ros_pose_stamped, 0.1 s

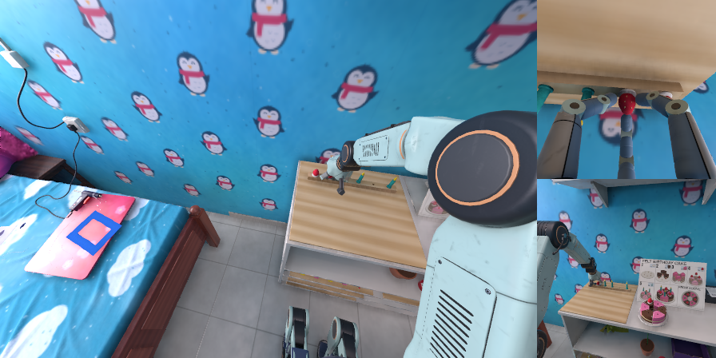R 602 75 56, 48 6 -87, 33 91 24, 31, tips 0 -24 146, 20 12 146, -20 11 146. Base. Camera 58 226 615, 63 14 -77, 21 -98 0
pose: {position: {x: 0.6023, y: 0.0753, z: 0.0560}, orientation: {x: 0.193, y: 0.948, z: 0.081, w: 0.238}}
gripper: {position: 0.0310}
thumb: {thumb_x: 0.0000, thumb_y: -0.0240, thumb_z: 0.1463}
index: {index_x: 0.0202, index_y: 0.0117, index_z: 0.1459}
middle: {middle_x: -0.0201, middle_y: 0.0115, middle_z: 0.1462}
base: {forward: 0.0000, left: 0.0000, turn_left: 0.000}

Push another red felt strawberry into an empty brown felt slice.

pose: {position: {x: 0.6023, y: 0.0755, z: 0.0521}, orientation: {x: 0.193, y: 0.948, z: 0.081, w: 0.238}}
gripper: {position: 0.0265}
thumb: {thumb_x: 0.0000, thumb_y: -0.0233, thumb_z: 0.1463}
index: {index_x: 0.0194, index_y: 0.0112, index_z: 0.1458}
middle: {middle_x: -0.0180, middle_y: 0.0106, middle_z: 0.1463}
base: {forward: 0.0000, left: 0.0002, turn_left: 0.000}
